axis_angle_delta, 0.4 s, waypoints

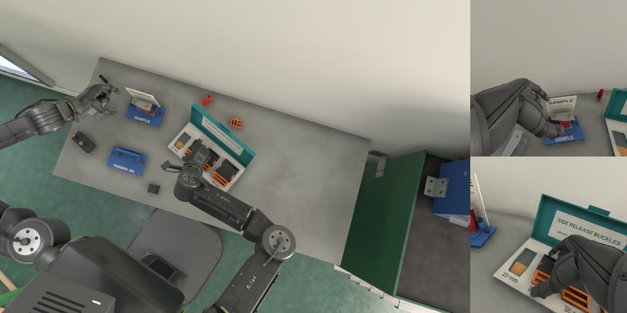R 453 113 878, 5 43 -90, 100 -8 1, 44, tips 12 0 105, 12 77 106, 5 37 63, -8 33 55, -18 33 50. L 433 353 1021, 29 -51 -81, -87 -50 0, 34, tips 13 -7 104, 13 -71 105, 5 -36 62, -8 -33 56, -18 -32 51. Base. Camera 370 -91 1911, 14 7 -99, 56 -83 2

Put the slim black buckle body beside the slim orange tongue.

right position: -10.5 1.3 2.3; rotation: 0.30 0.05 0.95 15.9; gripper: 3.4; thumb: 0.0 0.6 -0.1; index: 0.0 -0.5 0.0; middle: 0.0 0.0 -0.1; ring: 0.0 0.0 0.1; little: 0.0 0.0 0.0
left position: 0.0 0.0 0.0; gripper: 3.4; thumb: 0.0 0.0 0.0; index: 0.0 0.0 0.0; middle: 0.0 0.0 -0.1; ring: 0.0 0.0 0.0; little: 0.0 0.0 0.0
base: 0.0 0.0 0.0
